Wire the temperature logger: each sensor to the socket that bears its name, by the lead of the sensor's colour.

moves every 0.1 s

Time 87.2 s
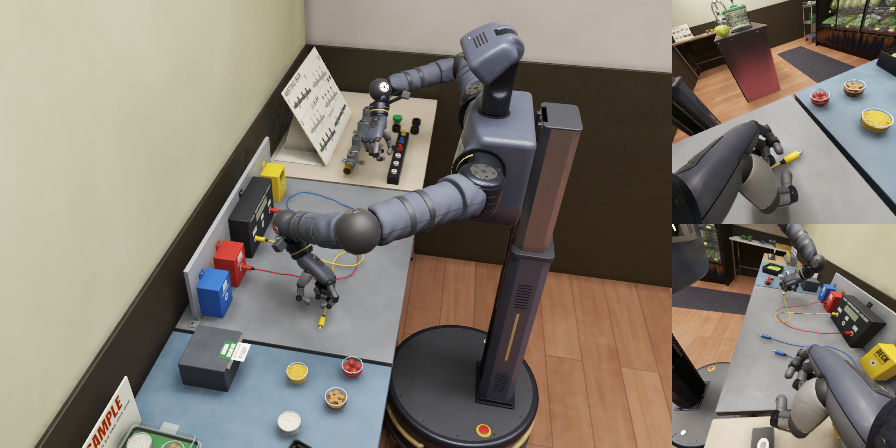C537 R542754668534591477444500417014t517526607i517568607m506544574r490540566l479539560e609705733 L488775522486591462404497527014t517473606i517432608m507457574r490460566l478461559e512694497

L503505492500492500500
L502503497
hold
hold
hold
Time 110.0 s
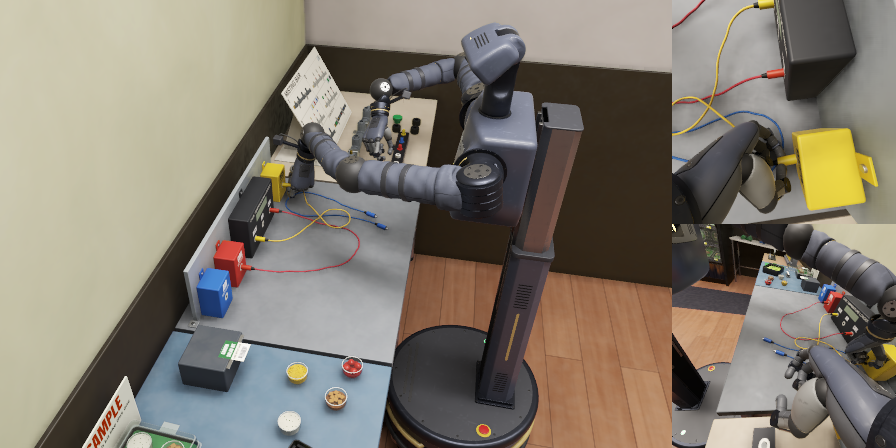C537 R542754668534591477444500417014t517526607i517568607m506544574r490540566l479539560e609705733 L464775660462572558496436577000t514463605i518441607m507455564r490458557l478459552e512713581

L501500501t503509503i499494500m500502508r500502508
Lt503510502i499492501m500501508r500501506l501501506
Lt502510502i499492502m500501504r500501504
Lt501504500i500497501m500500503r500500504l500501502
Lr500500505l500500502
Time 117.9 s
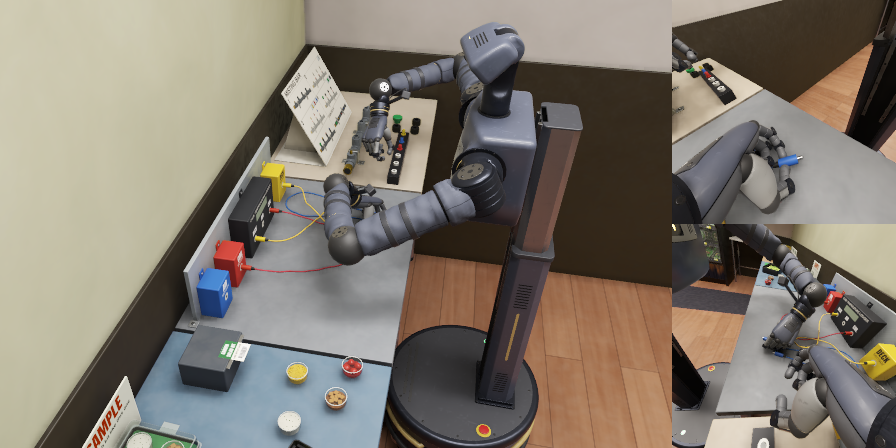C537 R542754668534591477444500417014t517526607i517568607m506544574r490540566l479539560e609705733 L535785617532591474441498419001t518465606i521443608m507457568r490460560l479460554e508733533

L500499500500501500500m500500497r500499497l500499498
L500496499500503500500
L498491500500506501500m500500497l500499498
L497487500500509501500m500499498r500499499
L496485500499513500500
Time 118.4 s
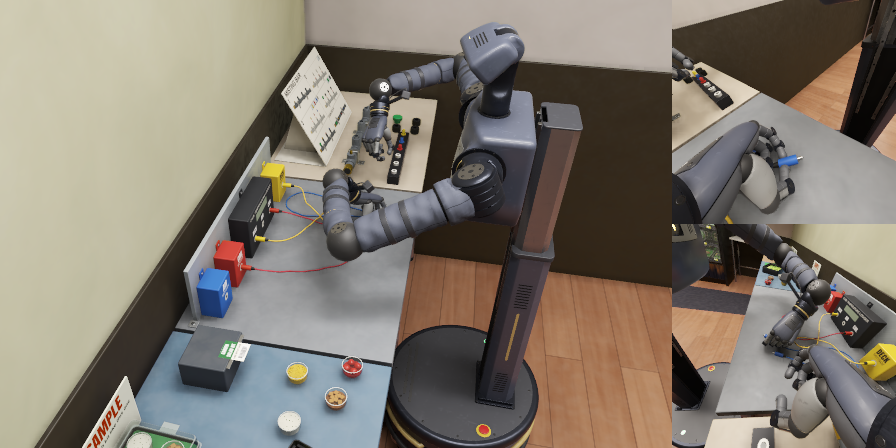C537 R542754668534591477444500417014t517526607i517568607m506544574r490540566l479539560e609705733 L534782616529592472435497424001t517465606i521443608m507456564r490459557l478459552e507731536

L495486499499517500500
L493488499500518501500t502490495m500499499r499499499
L492490498500519501500
L491490498499519500500
L490491498499519500500
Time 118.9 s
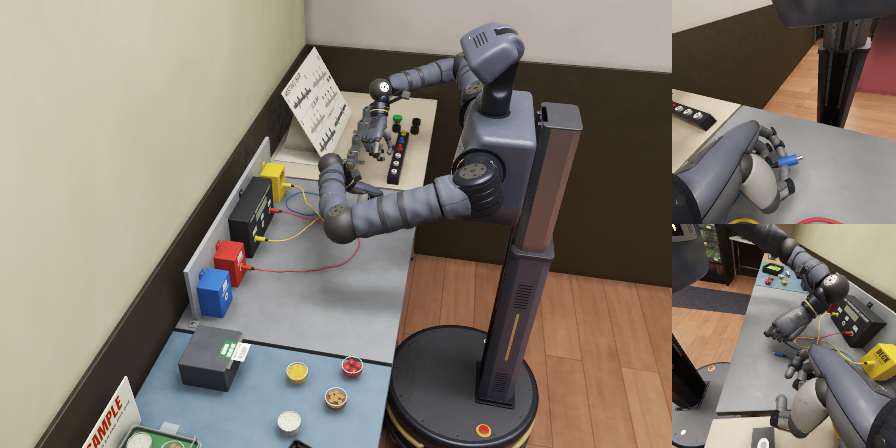C537 R542754668534591477444500417014t517526607i517568607m506544574r490540566l479539560e609705733 L530775615517591463413496450001t517465606i521443608m507455563r490458556l478459551e505726546

L488492497499519501500
L487493497499519501500
L487494497500519501500
L486495496500519501500t503490495r500499499
L484495496500518501500e498483515
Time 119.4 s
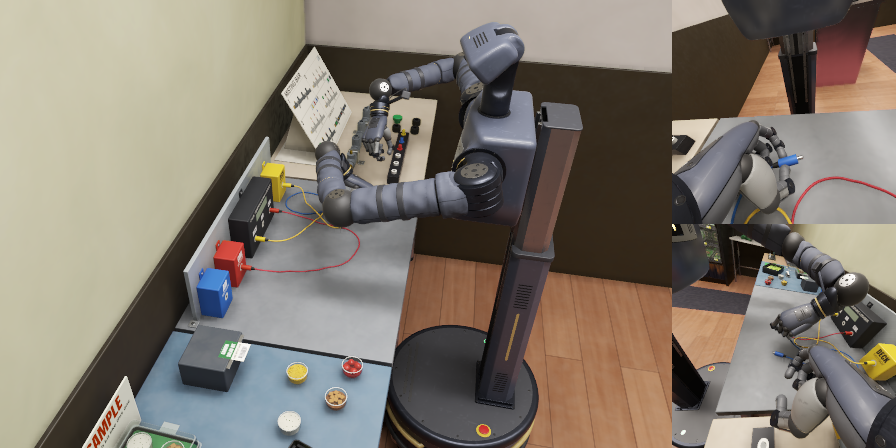C537 R542754668534591477444500417014t517526607i517568607m506544574r490540566l479539560e609705733 L522772614501591459401494484001t518465606i521443608m507455562r490458556l478459551e504720556

L483496496500518501500e497475515
L483497496500519501500e498474515
L483497496500519501500e499476515
L481498496500519501500e500479514
L480498495500519501500e501487512
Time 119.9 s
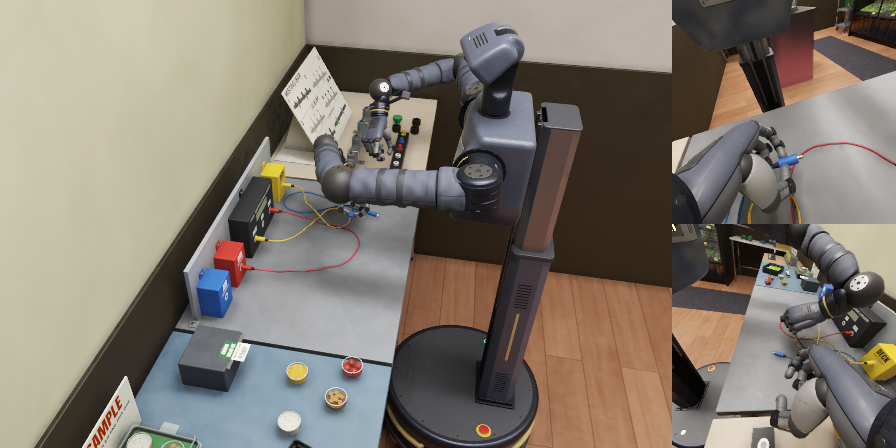C537 R542754668534591477444500417014t517526607i517568607m506544574r490540566l479539560e609705733 L512770612486591462402493519002t518466606i521443608m507455562r490457556l478459551e504708564

L481499495500519501500e502497507
L480500495500518501500e502501503
L480501495500518501500
L479500495500519501500e501502501
L479500495500519501500e500503500
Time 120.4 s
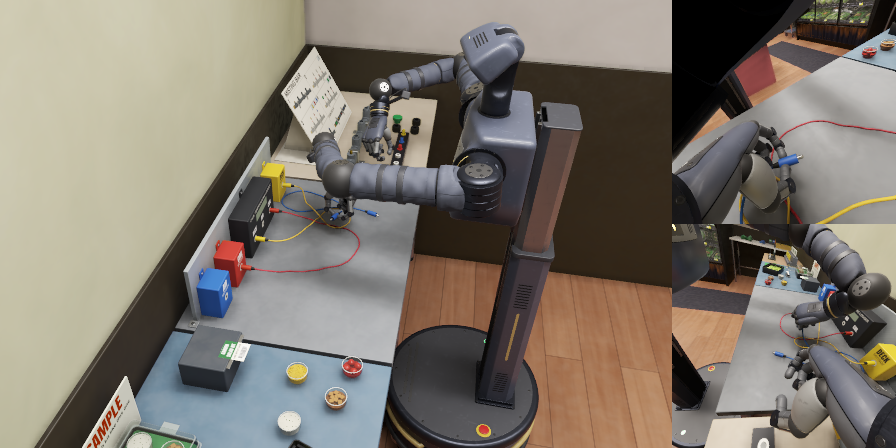C537 R542754668534591477444500417014t517526607i517568607m506544574r490540566l479539560e609704733 L500770609472591469415491552002t518466606i521443608m507455562r490457556l478459551e504707566

L479502495501519501500t503488494i501512493e499500498
L478502495501519501500t502490494i500511493e499492498
L478501495500519501500i502510494e499484499
L479502495500519501500t501488494i502511494e499480500
L480503496501519501500t501490495i502510494e498485499
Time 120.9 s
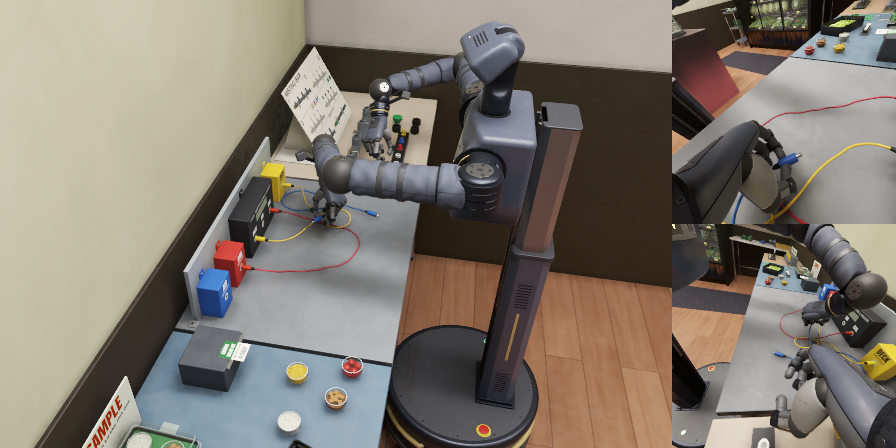C537 R542754668534591477444500417014t517526607i517568607m506544574r490540566l479539560e609704733 L488771607462591482439490578002t519466606i519443607m507455562r490457556l478459551e504702566

L479502496501519500500t501488494i502511493e498488494
L479503495501518500500t501490495i502510494
L478502496501518501500
L480504495501519501500
L481503496501519500500
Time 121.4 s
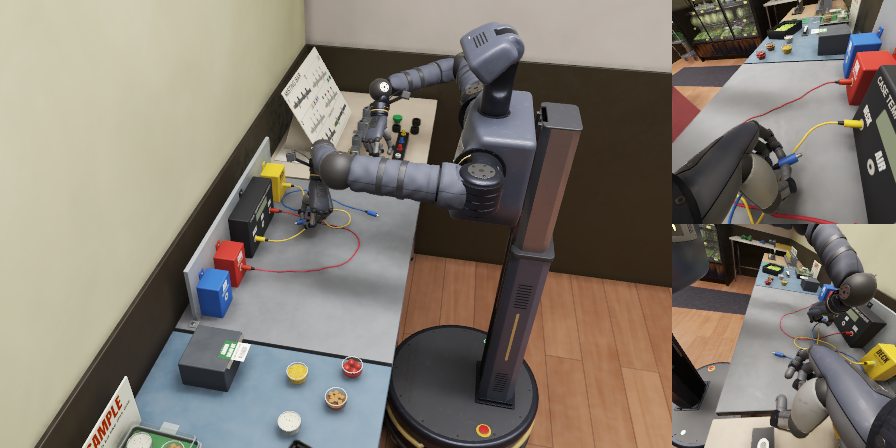C537 R542754668534591477444500417014t517526607i517568607m506544574r490540566l479539560e609705733 L476773606458591498470488595002t519466606i519443607m507455562r490457556l478459551e503698562

L481503496501519500500
L481503497501519500500e497498485
L481503497500518500500e497502485
L482503497501518500500e497500486
L484503497501518501500e498494486
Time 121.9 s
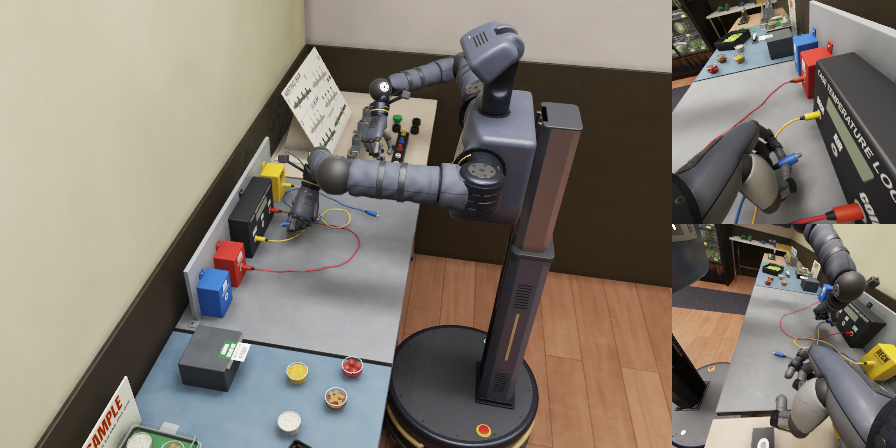C537 R542754668534591477444500417014t517526607i517568607m506544574r490540566l479539560e609704733 L466775605461591514504487599002t519466606i519443607m507455562r490457556l478459551e501697554

L488503498501515501500e498497489
L492501499500510500500e499499493
L495500499500506500500e500497495
Re500502500 L498501499
hold
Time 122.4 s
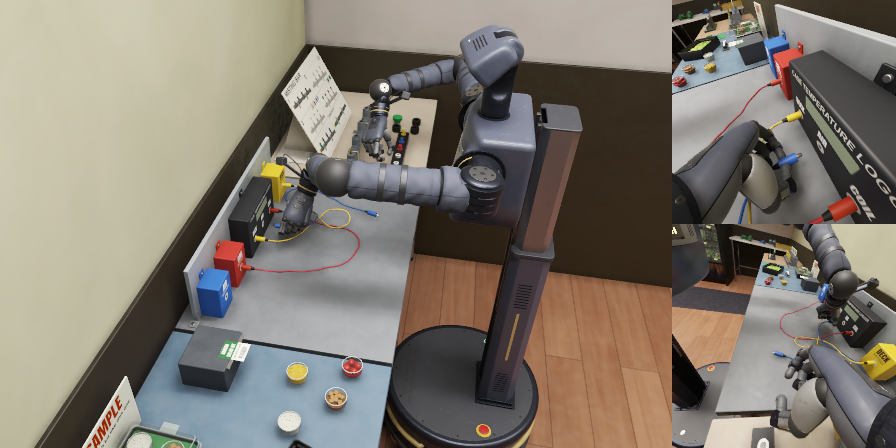C537 R542754668534591477444500417014t517526607i517568607m506544574r490540566l479539560e609705733 L462776604463591521521487597002t519466606i519443607m507455562r490457556l478459551e500695550

hold
hold
hold
L495500501500501498500
L489499501500502497500
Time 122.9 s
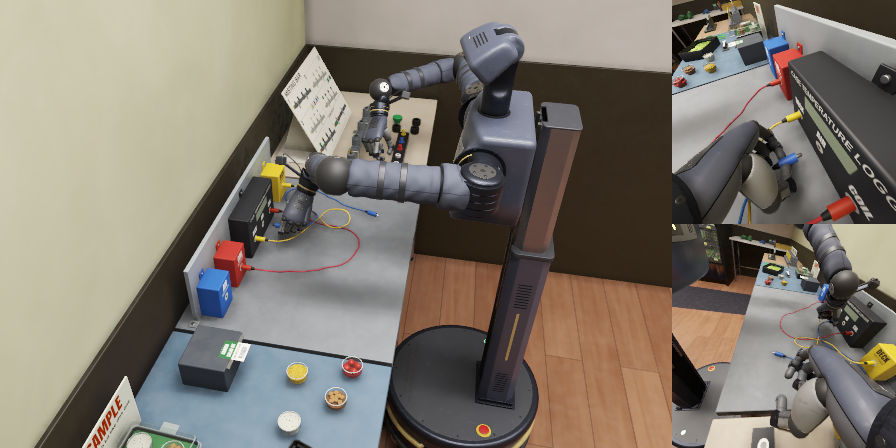C537 R542754668534591477444500417014t517526607i517568607m506544574r490540566l479539560e609704733 L461776605464591521522486597002t519466606i519443607m507455562r490457556l478459551e501694551

L486499502500503496500
L486499502499503496500
L488500502
L491500502
L494499502
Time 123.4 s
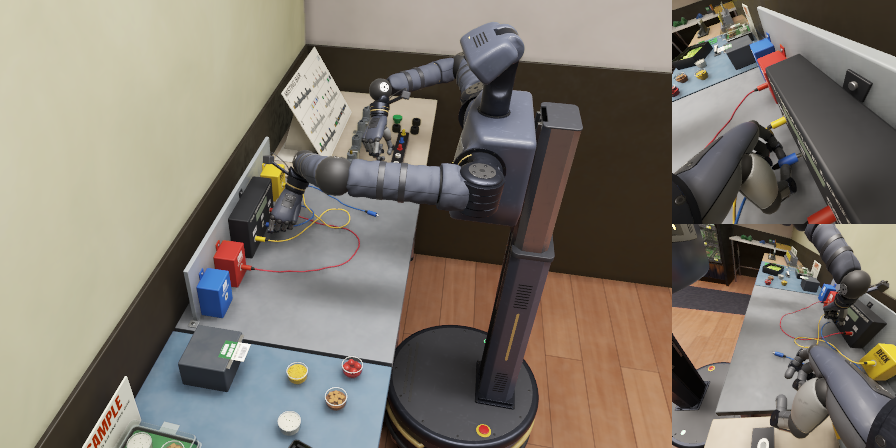C537 R542754668534591477444500417014t517526607i517568607m506544574r490540566l479539560e609704733 L455776606469593521524486596002t519466606i519443607m507455562r490457556l478459551e501696553

L495499502
L494499502t500487494i503513492
L493500502t501485492i503515490
L492500502t502483491i504517488
L492500503t503481489i504519486
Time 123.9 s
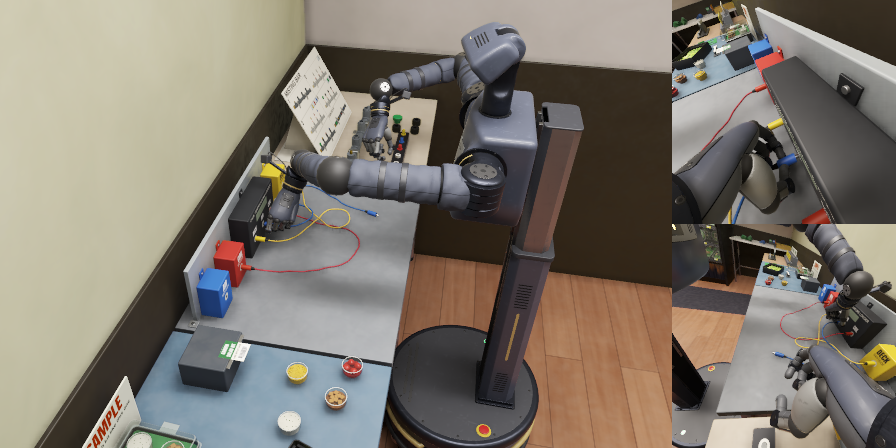C537 R542754668534591477444500417014t517526607i517568607m506544574r490540566l479539560e609704733 L453776606469593521524486596001t517465605i519443607m507455562r490457556l478459551e501696554

L492500503t504479487i505521484
L491500504t504478487i505522483
L489499504
L488499504t504478486i505522484
L488499505
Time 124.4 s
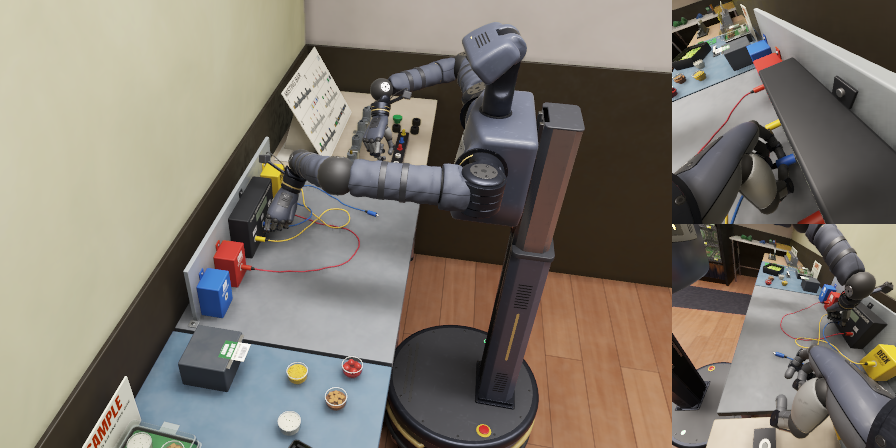C537 R543754668534591477444500417014t517526607i517568607m506544574r490540566l479539560e609704733 L452776606469593521524486596000t516464605i519443607m507455562r490457556l478459551e501697555

hold
L491499504
hold
hold
L494500502t502488494i502513493
L497500501t500501500i500501500
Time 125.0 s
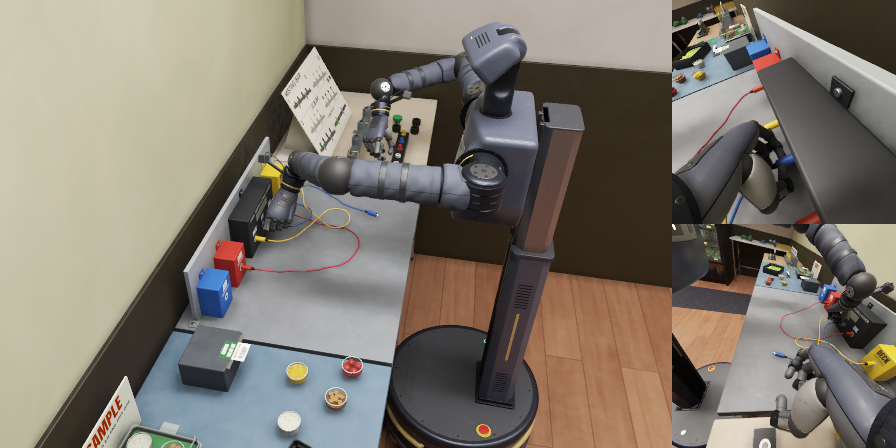C537 R543754668534591477444500417014t517526607i517568607m506544574r490540566l479539560e609704733 L452776607469593521524486596001t517464605i520442608m507455562r490457556l478459551e501697555

L498500501t500502500i499499500
L500500500t500503501i496499499
L501500499t500504501i499498499
L501500499t500507501i499493499m500501503r500501502l500501502
Li498492499m500501506r501503503l501503503
